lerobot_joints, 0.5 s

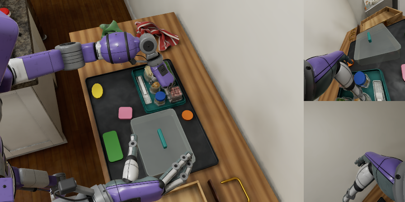R joints 68 68 -6 139 -128 67 -53, 461 -208 1378, 65 75 -13, 76 -64 7, 96, tips 15 -12 123, 21 106 124, 4 106 125, -13 107 122. L joints 83 27 -46 48 83 -74 -57, 631 188 950, -1 0 -100, -43 90 0, 72, tips 15 12 123, 15 -106 124, 6 -44 75, -10 -40 66. Torso joints 479. Base. Camera 361 -394 1897, 20 49 -85, 95 -32 4
{"right_j1.pos": 67.6, "right_j2.pos": 68.4, "right_j3.pos": -5.6, "right_j4.pos": 139.1, "right_j5.pos": -128.2, "right_j6.pos": 67.3, "right_j7.pos": -53.1, "right_grip.pos": 100, "right_thumb_x.pos": 15.0, "right_thumb_y.pos": -12.0, "right_thumb_z.pos": 123.1, "right_index_x.pos": 21.1, "right_index_y.pos": 105.7, "right_index_z.pos": 124.2, "right_middle_x.pos": 4.0, "right_middle_y.pos": 106.3, "right_middle_z.pos": 125.3, "right_ring_x.pos": -12.5, "right_ring_y.pos": 106.7, "right_ring_z.pos": 121.6, "left_j1.pos": 83.1, "left_j2.pos": 27.1, "left_j3.pos": -45.7, "left_j4.pos": 48.3, "left_j5.pos": 82.7, "left_j6.pos": -74.2, "left_j7.pos": -57.4, "left_grip.pos": 75, "left_thumb_x.pos": 15.2, "left_thumb_y.pos": 12.3, "left_thumb_z.pos": 123.0, "left_index_x.pos": 15.2, "left_index_y.pos": -106.0, "left_index_z.pos": 123.6, "left_middle_x.pos": 6.1, "left_middle_y.pos": -43.6, "left_middle_z.pos": 75.5, "left_ring_x.pos": -9.9, "left_ring_y.pos": -40.4, "left_ring_z.pos": 65.9, "t1.pos": 478.7, "forward.pos": 0.0, "left.pos": 0.0, "turn_left.pos": 0.0}

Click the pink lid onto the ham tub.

{"right_j1.pos": 67.9, "right_j2.pos": 68.4, "right_j3.pos": -5.7, "right_j4.pos": 139.1, "right_j5.pos": -128.0, "right_j6.pos": 67.4, "right_j7.pos": -53.2, "right_grip.pos": 100, "right_thumb_x.pos": 14.9, "right_thumb_y.pos": -12.0, "right_thumb_z.pos": 123.1, "right_index_x.pos": 21.1, "right_index_y.pos": 105.6, "right_index_z.pos": 124.3, "right_middle_x.pos": 3.9, "right_middle_y.pos": 106.3, "right_middle_z.pos": 125.3, "right_ring_x.pos": -12.6, "right_ring_y.pos": 106.7, "right_ring_z.pos": 121.6, "left_j1.pos": 75.3, "left_j2.pos": 35.2, "left_j3.pos": -44.9, "left_j4.pos": 64.5, "left_j5.pos": 85.2, "left_j6.pos": -69.9, "left_j7.pos": -39.6, "left_grip.pos": 55, "left_thumb_x.pos": 15.4, "left_thumb_y.pos": 2.6, "left_thumb_z.pos": 124.8, "left_index_x.pos": 15.3, "left_index_y.pos": -95.9, "left_index_z.pos": 125.5, "left_middle_x.pos": 5.8, "left_middle_y.pos": -43.7, "left_middle_z.pos": 74.0, "left_ring_x.pos": -9.9, "left_ring_y.pos": -40.4, "left_ring_z.pos": 66.0, "t1.pos": 478.0, "forward.pos": 0.0, "left.pos": 0.0, "turn_left.pos": 0.0}
